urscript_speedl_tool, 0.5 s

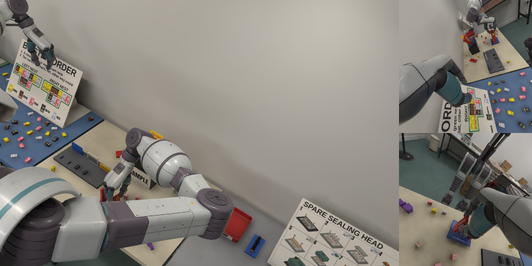R -131 1167 892, -2 100 -2, -67 -3 -74, 12, tips 22 36 153, 23 81 154, 9 56 78. L -543 946 1403, 0 100 0, -96 0 29, 16, tips 22 -32 153, 23 -84 154, 9 -54 93. Base. Camera 1274, 11 66 75, 99 -17 0

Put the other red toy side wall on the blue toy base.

speedl(in_tool([0.000, 0.002, 0.008, -0.02, 0.00, 0.00]), a=5) # right
rq_move(255) # right
set_thumb([0.000, 0.000, 0.000]) # right
set_index([0.000, 0.000, 0.000]) # right
set_middle([0.000, 0.000, 0.000]) # right
speedl(in_tool([0.000, 0.000, 0.000, 0.00, 0.00, 0.00]), a=5) # left
rq_move(219) # left
set_thumb([0.000, 0.000, 0.000]) # left
set_index([0.000, 0.000, 0.000]) # left
set_middle([0.000, 0.000, 0.000]) # left
set_base([0.000, 0.000, 0.000])
